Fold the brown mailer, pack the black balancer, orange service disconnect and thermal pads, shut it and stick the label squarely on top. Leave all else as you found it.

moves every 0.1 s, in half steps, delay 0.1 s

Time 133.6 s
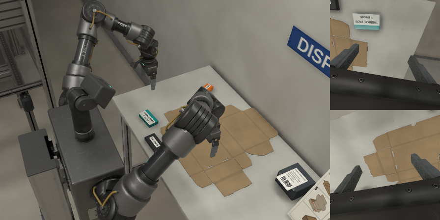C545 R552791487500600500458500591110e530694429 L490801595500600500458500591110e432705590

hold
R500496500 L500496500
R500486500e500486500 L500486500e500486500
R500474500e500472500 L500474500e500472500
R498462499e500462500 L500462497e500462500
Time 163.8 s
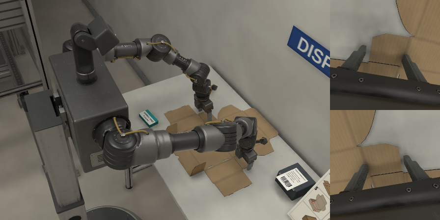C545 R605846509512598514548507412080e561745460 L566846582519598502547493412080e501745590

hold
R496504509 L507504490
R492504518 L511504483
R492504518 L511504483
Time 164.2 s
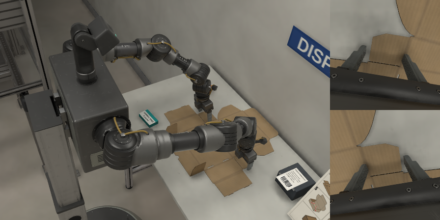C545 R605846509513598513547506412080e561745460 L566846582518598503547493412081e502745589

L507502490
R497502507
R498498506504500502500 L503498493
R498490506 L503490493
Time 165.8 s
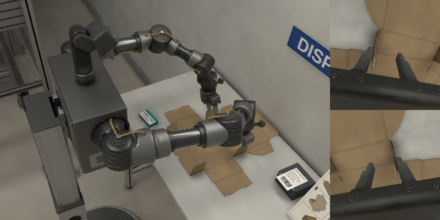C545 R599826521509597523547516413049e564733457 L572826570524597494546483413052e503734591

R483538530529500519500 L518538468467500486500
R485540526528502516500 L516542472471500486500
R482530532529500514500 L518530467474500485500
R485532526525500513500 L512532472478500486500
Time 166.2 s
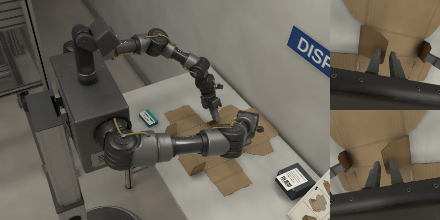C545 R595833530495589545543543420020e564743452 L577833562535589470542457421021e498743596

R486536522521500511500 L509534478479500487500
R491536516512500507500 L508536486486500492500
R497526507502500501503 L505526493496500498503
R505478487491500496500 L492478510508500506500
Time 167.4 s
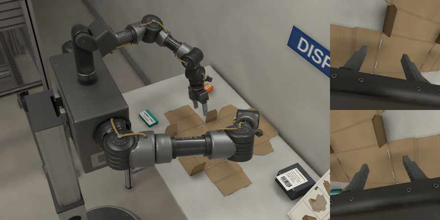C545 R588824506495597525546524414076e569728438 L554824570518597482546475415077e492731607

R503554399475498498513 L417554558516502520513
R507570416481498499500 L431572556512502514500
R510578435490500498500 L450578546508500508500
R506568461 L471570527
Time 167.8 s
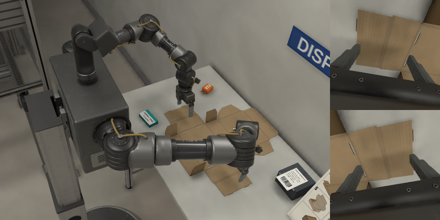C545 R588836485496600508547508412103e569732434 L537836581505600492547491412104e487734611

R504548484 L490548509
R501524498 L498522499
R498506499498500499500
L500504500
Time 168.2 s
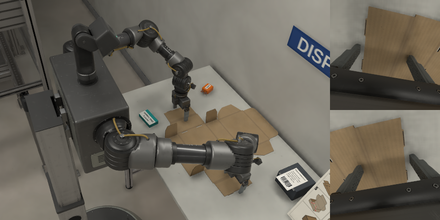C545 R589846480497600506547507412103e568738433 L533846585503600494547493412104e486741611

hold
R497504501502500501500 L501504498
R493504510 L506504492
R491504520 L511504485
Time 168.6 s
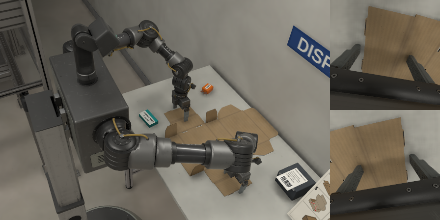C545 R589846480498600505547505412103e568739434 L533846585503600495547494412104e487741611

R491502520 L511504483
hold
L508502492
hold
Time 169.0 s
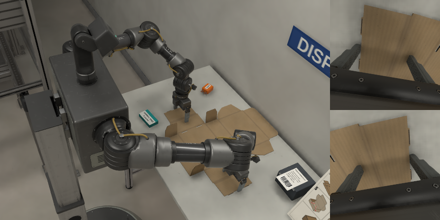C545 R588846482498600504547505412104e568739436 L534846583502600496547495412105e488741609

L505500493
R498498506 L505498493
R498496506 L505494493
R500490506 L505490493
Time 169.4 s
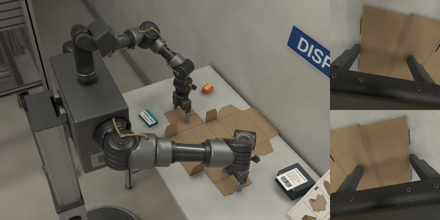C545 R588846482498600504547505412104e568739436 L534846583502600495547495412105e488741609

R498484506 L505484493
R495478507 L505480493
R493472510 L507472490
R494466515 L508466486
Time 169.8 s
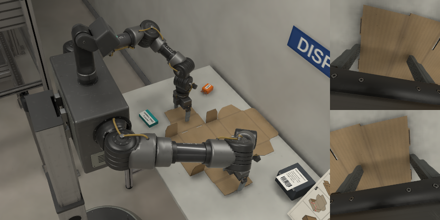C545 R588844482497600505547505412104e568737435 L534844583503600495547494412105e488739610

R491462522e502470505 L510462481
R487462527 L513460473
R482462533 L518460467e519470486
R478464541506500502496 L522464459496502498495e515474485
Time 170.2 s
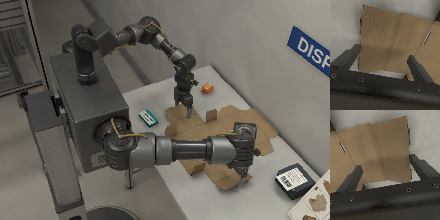C545 R587836485498600504547505412104e569731435 L536836580503600496547495412105e489735610

R473468547512500507500 L527468453488502493500e503486497
R472476551522498514500 L528474449479500489479
R472488551528498516483 L528486449471500486500
R475498548530498517469 L527500453469500485484
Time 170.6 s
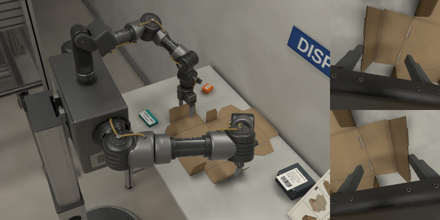C545 R583829491496600508547509412101e569727436 L539829574505600492547491412094e491730608

R478514543528500516500 L524514458471500486500
R480522537524500515494 L522522464475500487496
R482532532521500513500 L518532468481500490500
R486538529516500509500 L516538472484500491500
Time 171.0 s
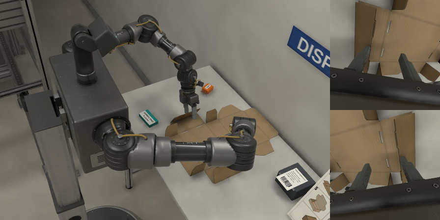C545 R578828501487596526545529416065e569732432 L544828564514596474545470416066e487735612

R486538529511500505500 L516538472488500493500
R488536523507502503500 L514536478
R491534516 L509534484496500498500
R494526508502500501504 L505526489498500499504
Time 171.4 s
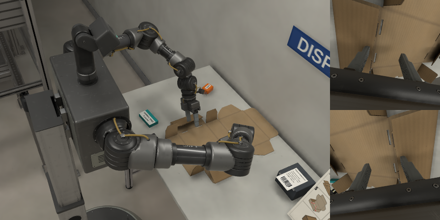C545 R575835507481592535544539419066e568740433 L548835558519592465543460419066e487743610

R501496498498500499500 L497496501502500501500
R509464484493500497519 L491464516507500503520
R518456467484500491500 L482456533516500509500
R522468453476500485516 L475468544525500513516
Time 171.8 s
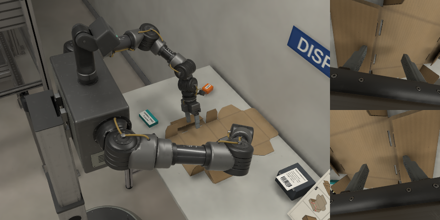C545 R575836507482593533543538418084e568739434 L548836558518592466543462418085e488743609

R525504450472500484500 L473504549528500516500
R526540454471500486500e496498540 L473540547528500516500
R516564472476500490500e492520551 L486564529522500514500e530518460
R506568496484500491500 L499568508516500509500
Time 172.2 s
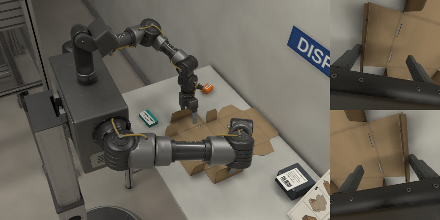C545 R580836497492599515546517413100e568734437 L542836568508598485546483413101e491737607

R499544502 L501544498
R498514499498500499503 L499516497
R498498499
hold
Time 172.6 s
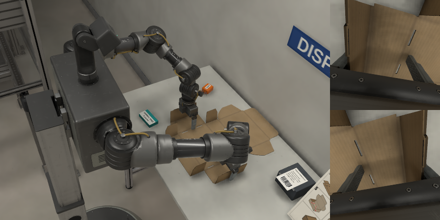C545 R581845496495600508547509412100e567739444 L542845569504600491547490412101e495742601

hold
hold
hold
hold
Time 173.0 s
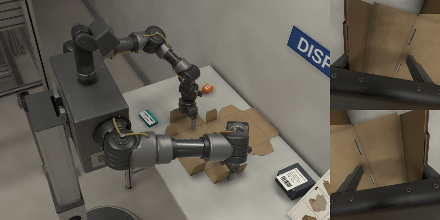C545 R581845496495600508547509412103e567739444 L542845569504600492547490412101e495742601

hold
hold
R495504511 L507502490
R489506521 L510506481
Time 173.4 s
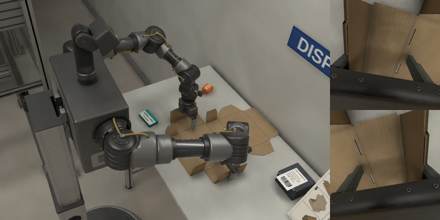C545 R581845496495600508547509412103e567739444 L542845569505600492547490412101e495742601

R490506519 L510506482
R492502514500498500497 L508502486
R492500514502498501500 L508500486
R492496514 L508496486
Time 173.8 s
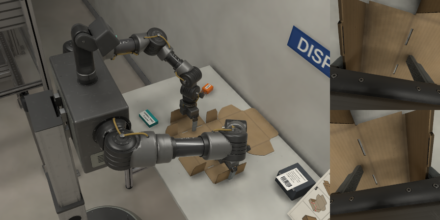C545 R580846498497600506547507412104e566740447 L543846567503600493547492412102e497743598

R491488516 L508490486
R489482515 L507480483
R488474519 L508472482
R487468521 L509468478
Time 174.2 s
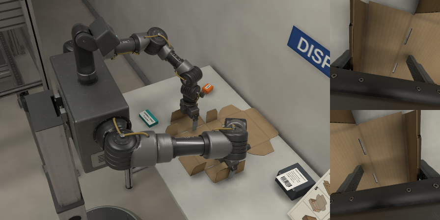C545 R580844498497600505547506412103e566738447 L543844567503600494547493412102e497741598

R485466524 L513466475
R485468526 L514468473
R483470530 L517470470
R483474530 L517472470
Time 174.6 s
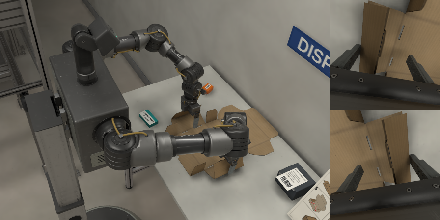C545 R579838500497600505547506412103e567734447 L544838566503600494547493412102e498737598

R493480512509498504500 L507476488
R506480492 L494478508491500496500
R514458478507500505500 L488458523
R507430477504500502492 L487432521497498497500
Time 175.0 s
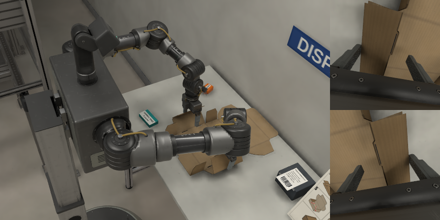C545 R578832501496600508547509412101e567730445 L544832564504600492547491412101e497734600

R483420480506502492500 L486418503502480496500e485444524
R455430479507502479468 L485422485504460495500
R435458475511502468500e502464453 L480450474503442493497
R424492470516504463467 L472484473501432492500
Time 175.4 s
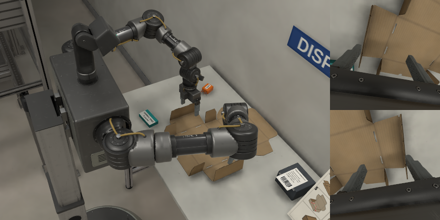C545 R575816497503599512547509412079e569720434 L542816565508599493560490420101e493723606

R417512471519504460500 L466500473502428490500
R417520476521502461476 L464502472502426490500
R423536483519502465500 L464500472500428489500
R432546491517502470500 L468500473499430487496
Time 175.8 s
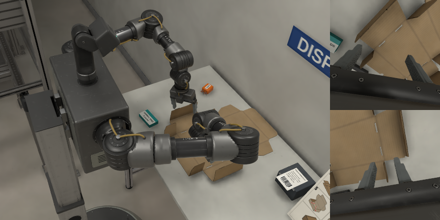C545 R560816491529593522547506412039e569722433 L536814560517599501588485455098e493725606

R457534499510500481500 L473504476495430485500e531446457
R485512505 L478508475493430482500e538442446
L481508477493428480500e536476446
Re500496506 L483512473493430482500e536488439
